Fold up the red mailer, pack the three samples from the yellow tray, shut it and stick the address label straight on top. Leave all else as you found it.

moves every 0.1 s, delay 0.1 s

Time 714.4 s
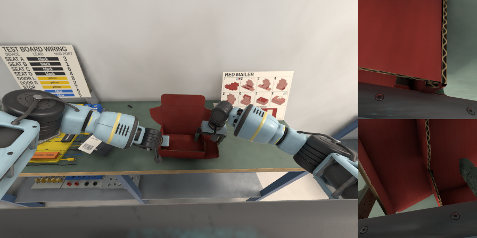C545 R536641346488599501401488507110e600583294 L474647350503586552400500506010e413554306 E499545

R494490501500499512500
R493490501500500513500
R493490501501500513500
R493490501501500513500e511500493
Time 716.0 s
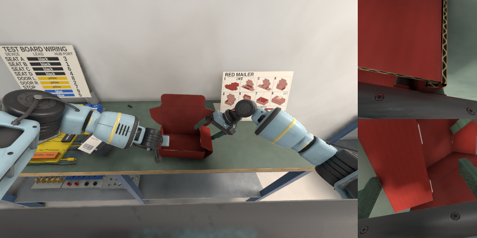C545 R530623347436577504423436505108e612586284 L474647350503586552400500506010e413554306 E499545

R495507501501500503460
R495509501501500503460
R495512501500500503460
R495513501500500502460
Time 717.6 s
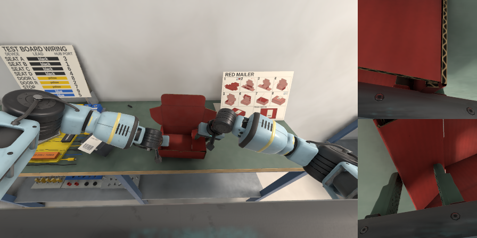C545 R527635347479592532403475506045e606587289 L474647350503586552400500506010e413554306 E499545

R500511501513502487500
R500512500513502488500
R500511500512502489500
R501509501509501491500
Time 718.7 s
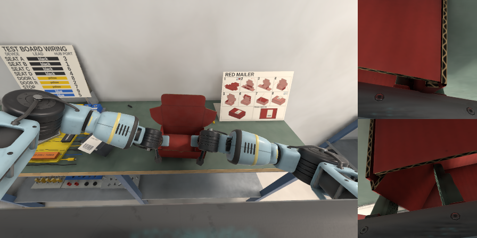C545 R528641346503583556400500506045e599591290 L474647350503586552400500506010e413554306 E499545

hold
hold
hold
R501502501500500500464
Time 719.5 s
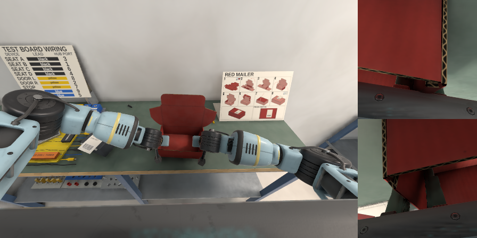C545 R530641347504583556400500507017e600591290 L473647350503586552400500506010e412554306 E499545

R499506501
R501507501
R502507501
R501509501499500500500
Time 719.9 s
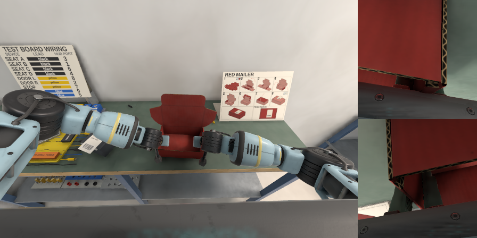C545 R531642347504582557400500507013e601591289 L474647350503586552400500506010e413554306 E499545

R501510501
R500512501
R500513501499500500496
R500512501
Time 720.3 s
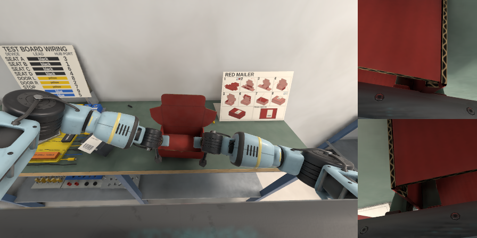C545 R531643347504582557400500507012e601591289 L474647350503586552400500506010e413554306 E499545

R500513501
R499513500
R499514500498499500500
R499515500
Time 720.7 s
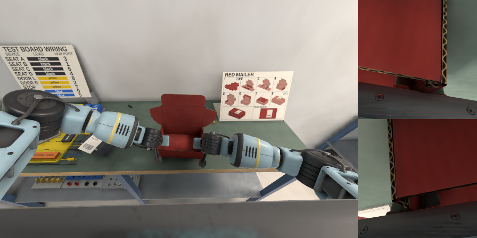C545 R531645347504582557400500507010e601592288 L474647350503586551400500506010e413554306 E499545

R499517501e499502499
R499519501
R499520501
R499520501
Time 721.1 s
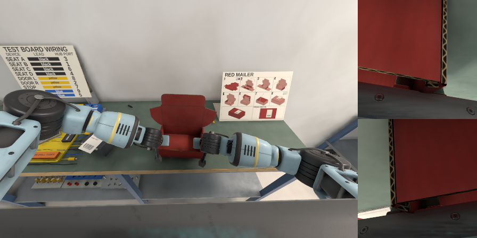C545 R531646347505583555400501508010e600592290 L474647351503586551400500506010e413554307 E499545

hold
R500502503500500500500 L500502503500500500500
R499501503501499500500
R499500504504499501500 L500501503
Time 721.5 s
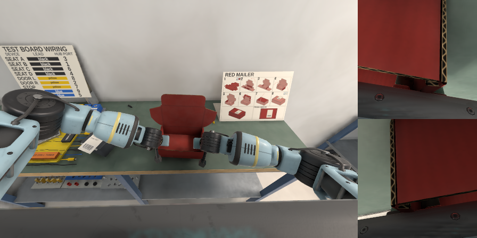C545 R531646346505585552400501508010e600592289 L474647350503586550400500506010e413554306 E499545

hold
hold
hold
R499503501502500500535 L501503501499500500535
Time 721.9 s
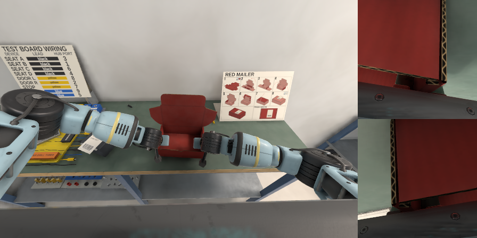C545 R531646346504584554400500507009e600592288 L474646350503586552400500506010e413554305 E499545

R499503500502499500500
L500503500
hold
hold
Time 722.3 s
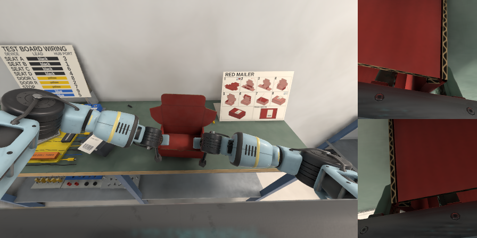C545 R531645347504583555400500507044e600592288 L474647351503586551400500506045e413553305 E499545

R500504499
hold
R500493498501500500500 L500494499502500500500
R500475497502500500500 L501480497503500500500
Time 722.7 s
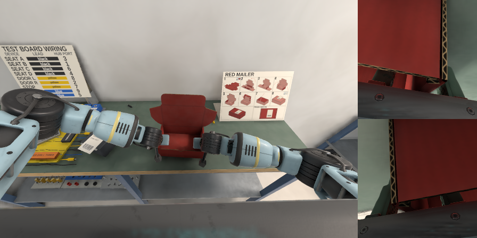C545 R531645346504583555400500507044e600592288 L474646350503586551400500506045e413553305 E499545

R503461492501500500500 L500468495503500500500
R507458484498499500500e513480502 L497465491
R514462478494499500500e518479500 L493467486498500500500
R520465476492500501500e522480495 L488468482495500501500
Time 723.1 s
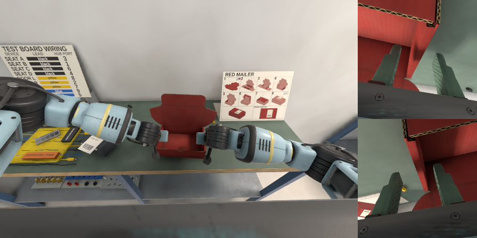C545 R533629342503584555400500505044e604587289 L473632348504584554400500507045e409546304 E499545

R529475476492500500500e528482488 L483473479493500501500
R538482480493499500500e535480479 L479475479494499500500
R544490482492498500500 L474482477494498500500
R547493483493498500500 L470486477495498501500
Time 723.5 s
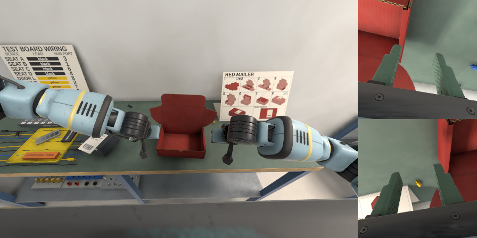C545 R547618332502589545400499504044e617578284 L465620339503588547400500506045e400535299 E499545

R547494484493499500500 L468490477495498501500
R547494484493499500500 L467492477496498500500
R547493485494498499500 L466492478496498500500e464503472
R546493485494498499500 L467491478496498500500e465505470
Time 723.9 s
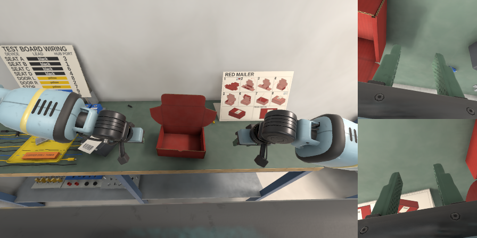C545 R568615325500593536400500502044e632568268 L451615328502591541400501503045e386530290 E499545

R546493484494498500500 L467491478496498500500e468502468
R547493485494499500500 L467492477495498501500e468508465
R547493485494499500500 L467491477496498501500e469512462
R547493485493498499500 L466492478496498501500
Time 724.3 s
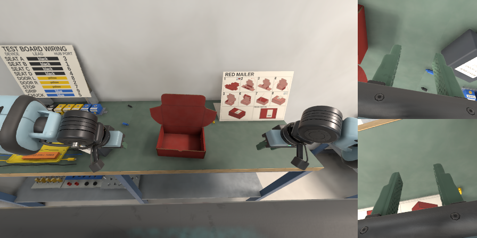C545 R588611318500596528400500499044e642557250 L437611318500593536400500500045e370533275 E499545

R543495485494498499500 L470493480496498500500
R537494488495499500500 L477493484497498500500
R524497492 L486497490
R510499497 L494499496
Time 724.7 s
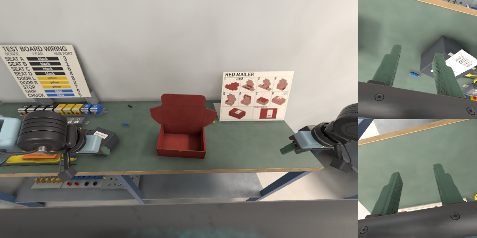C545 R605608312499598520400499497044e645548236 L425607310500595531400501498045e360537259 E499545

hold
L500501501499500500500
hold
hold
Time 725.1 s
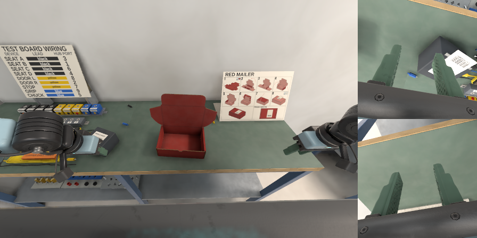C545 R607608311499598520400499497044e645547233 L424607310500595531400500497045e359537256 E499545

hold
L499500500
R500499500 L499499499
R500499499 L499499499
hold
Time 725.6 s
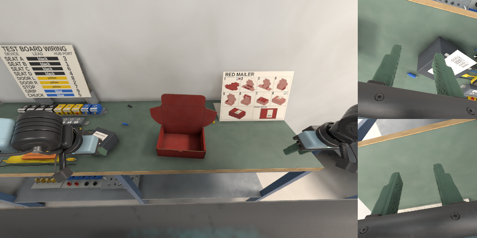C545 R606608311499598520400500497044e645547234 L424607309500595530400500497045e359537256 E499545

hold
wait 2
B502504497
B504510492
B507517487
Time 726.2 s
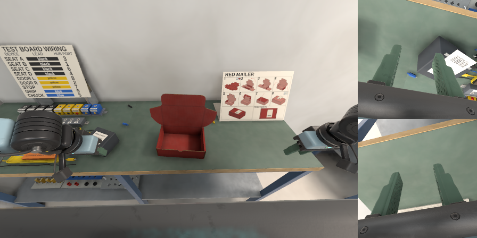C545 R606608311499598520400499497044e645547234 L424607309499595531400500497045e358537256 E499545

B509523483
B511528479
B513532476
B513533475
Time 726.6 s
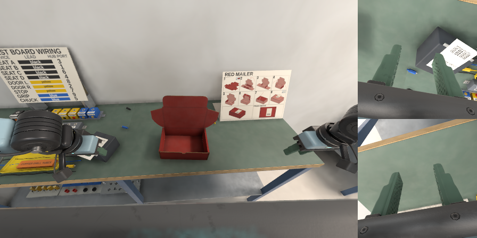C545 R606608311499598520400499497044e645547233 L424607309499595530400500497045e359537256 E499545

B513533475
B513532476
B512529478
B511525481
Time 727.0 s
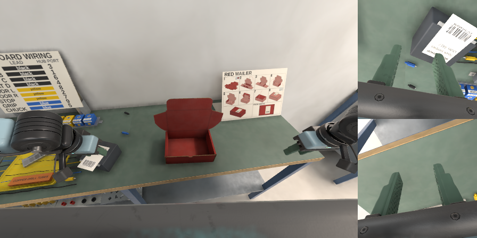C545 R607608311499598520400500497044e646547233 L424607309500595530400500497045e359537256 E499545

B508520485
B506514489
B503507494
hold
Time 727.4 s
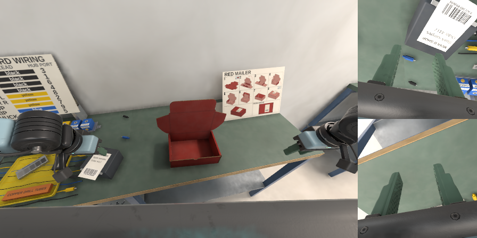C545 R607608311499598520400500497044e645547233 L424607309500595530400500498045e359537256 E499545

hold
hold
hold
hold
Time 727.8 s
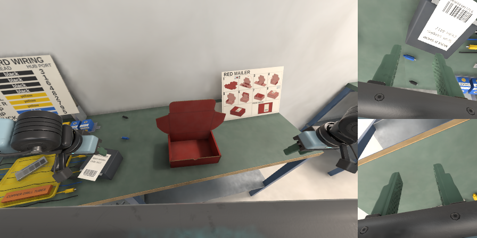C545 R606608311499598520400499497044e645547234 L424607309499595530400500497045e359537256 E499545

hold
hold
L485510507500499500521
L468521515499497500500e492519484
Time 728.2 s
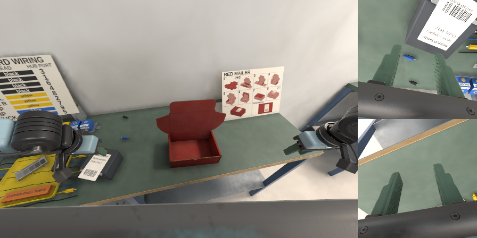C545 R606608311499598520400500497044e645547233 L424607309500595530400500498045e359537256 E499545

L456527518499496500500e491520479
L449527517499496500500e492515477
L444521511499495500500
L441515504499494500500
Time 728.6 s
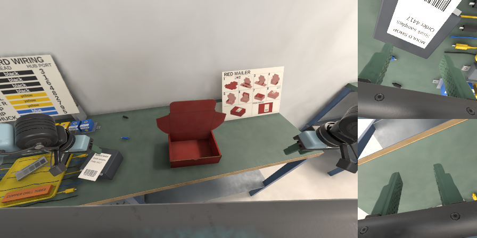C545 R607608311499598520400500497044e645547233 L406617317498596529400500492066e356545248 E499545

L439507499499494500500
L437505495499494500500
L438508498499495500500
L442511502499496500500
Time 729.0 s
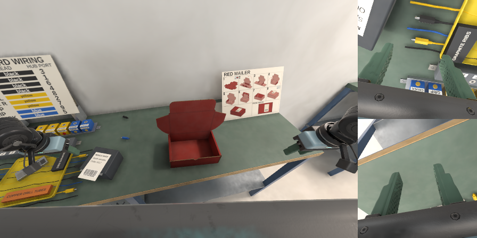C545 R606608311499598520400500497044e645547233 L380622316496596527401501484066e353550233 E499545

L451512504499497501500
L463510505500498501500
L481505503
L494501501
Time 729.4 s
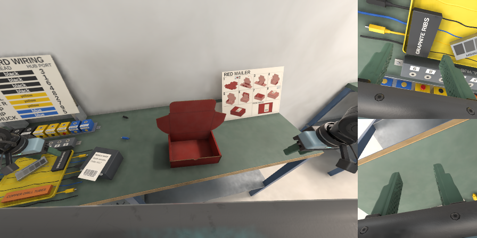C545 R607608311499598520400500497044e645547233 L358627318495597525402500479066e353550231 E499545

hold
hold
L501500500
hold
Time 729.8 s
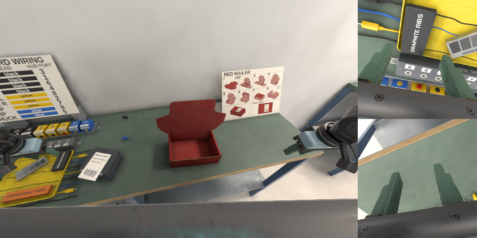C545 R606608311499598520400500497044e645547233 L356627318494596526402500479066e353550231 E499545

L501500500
hold
L501500500
hold
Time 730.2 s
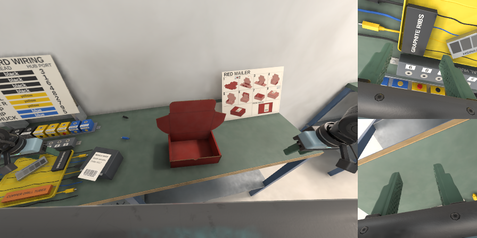C545 R606608311499598520400500497044e645547233 L357627318494596526402500479066e353550231 E499545

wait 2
L498513502500499500507
L496526504
L496530504
L497527504
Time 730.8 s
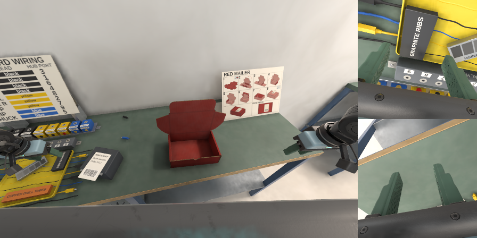C545 R606608311499598520400500497044e645547234 L356631319494596526402500478073e353551234 E499545

L498522502
L499518500
L500516500
L500514500
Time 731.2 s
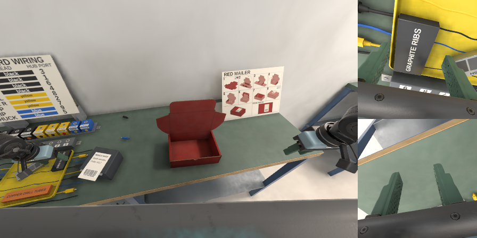C545 R606608311499598520400500497044e645547233 L355643320494597526402500478073e354551239 E499545

L501508500
hold
L500506499
hold
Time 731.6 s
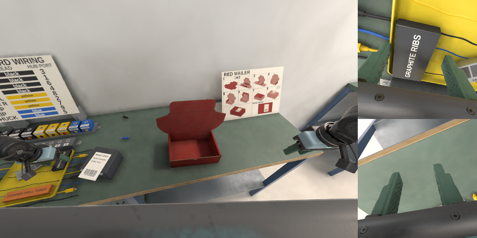C545 R606608311499598520400500497044e645547234 L355645320495596526402500478072e354552241 E499545

L500506499499500501460
L498506499499500501460
L497506499499500501460
hold
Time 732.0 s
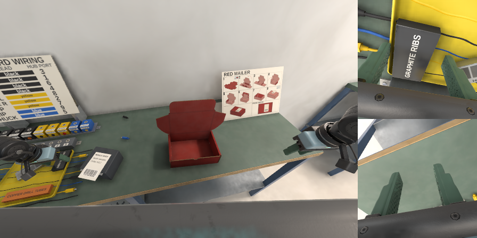C545 R606608311499598520400499497044e645547234 L355645320495596526402501478073e354552241 E499545

L497505499
L496505498499499502460
L495506498499499502460
L496506498499500502490
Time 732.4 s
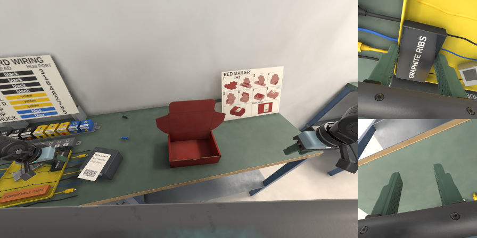C545 R606608311499598520400499497044e645547234 L354645320496596526402502478050e354552241 E499545

L496506498499500502490
L496506497499500502490
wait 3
L498500498
L499494499
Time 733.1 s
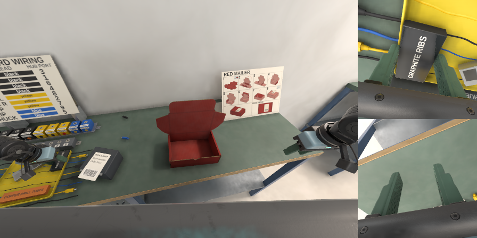C545 R606608311499598520400499497044e645547234 L355645320495596526402501478049e354552241 E499545

L501485500
L502477500
L501476498
L500479498
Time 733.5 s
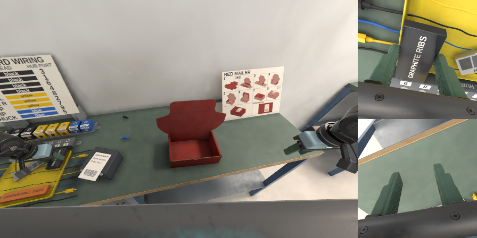C545 R606608311499598520400500497044e645547233 L355638320494596526402500478049e353551238 E499545

L499488499
hold
hold
hold
hold
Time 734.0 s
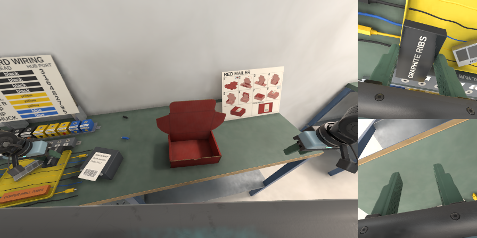C545 R606608311499598520400500497044e645547233 L355634319494596526402500478049e353551235 E499545

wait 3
L510485500
L522470501
L539467503
L553475504499501500500
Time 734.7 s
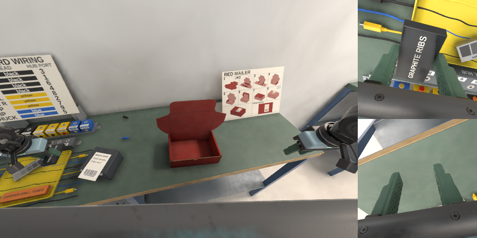C545 R607608311499598520400500497044e645547233 L360627320494596526402500478049e353550233 E499545

L560483506500502500500
L563490506
L564495506500502499500e507491535
L565499505
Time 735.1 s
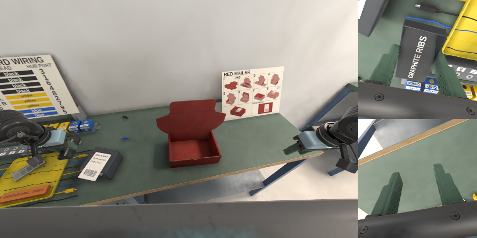C545 R606608311499598520400500497044e645547233 L385619322494596526402500479049e354549241 E499545

L564500506500502500500
L565500505
L565500505500502499500e526493551
L564500505500502499500
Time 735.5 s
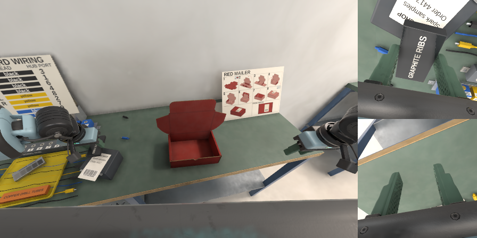C545 R606608311499598520400500497044e645546233 L413619324495596526402499482049e361545261 E499545

L564500502
L565501500500502500500
L565500498e545498545
L565500496500502499500e549498542
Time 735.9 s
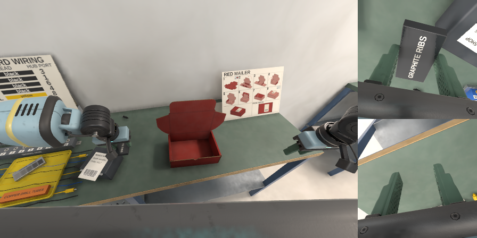C545 R606608311499598520400500497044e645547234 L441619326495596526401500485049e376544283 E499545

L564499497
L564500498500502500500
L564499503500502500500
L564500506
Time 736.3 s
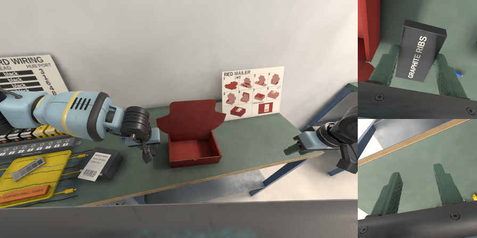C545 R606608311499598520400500497044e645546233 L470619324496596526401500487049e399544300 E499545

L564500510500501499500
L563501512
L563503513
L561506512501501500500
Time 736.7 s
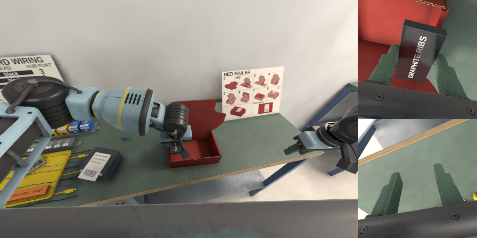C545 R606608311499598520400500497044e645547233 L498619328497597525401500488049e426547308 E499545

L551507510
L538505508
L520503505
hold
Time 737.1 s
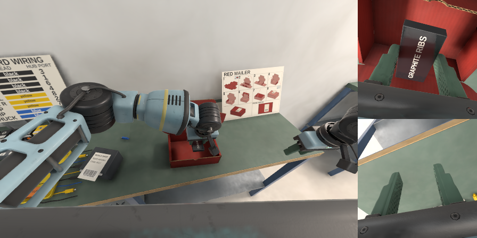C545 R606608311499598520400500497044e645547233 L520622333496597526401499489049e448551308 E499545

hold
hold
hold
hold
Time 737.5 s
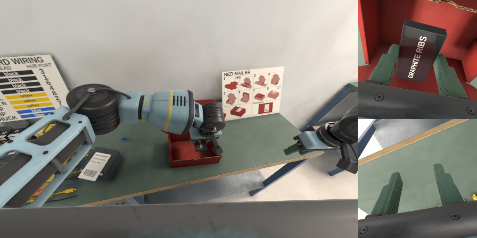C545 R607608311499598520400500497044e645546233 L522622333497596526401500489049e450551308 E499545

hold
L500499501
hold
hold
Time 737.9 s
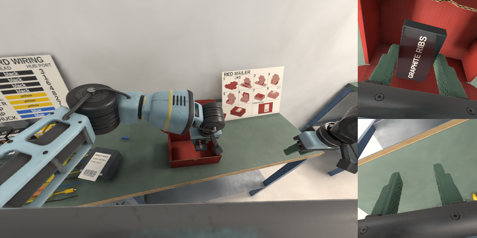C545 R606608311499598520400500497044e645546233 L522622333497596526401500489049e450551308 E499545

hold
L500513502
L501525504
L501531504
L501531503500499499500
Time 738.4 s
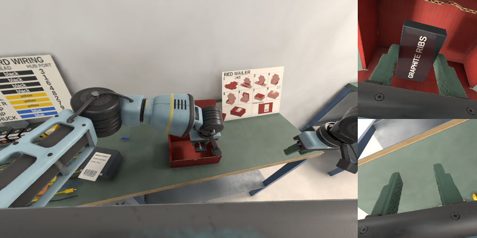C545 R607608311499598520400500497044e645547233 L522626334497596526401500489049e451555307 E499545

L501533501
L500531500500500500500
L500521500
L500511500
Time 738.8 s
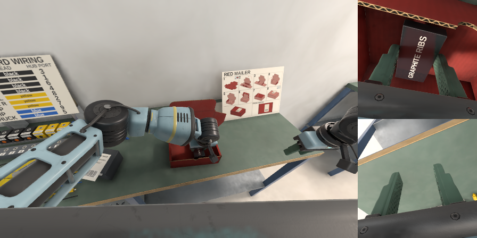C545 R606608311499598520400500497044e645546233 L522641335497597526401500488049e453563306 E499545

L500506500
L500505500
L500504500
hold
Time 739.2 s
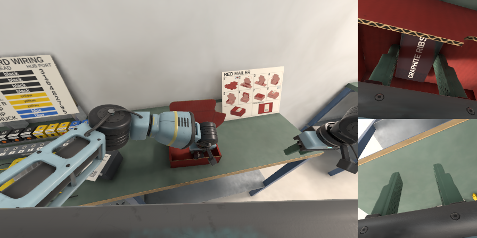C545 R606608311499598520400500497044e645546233 L522645335497597526401500488049e454565305 E499545

hold
L500501500499500500513
hold
hold
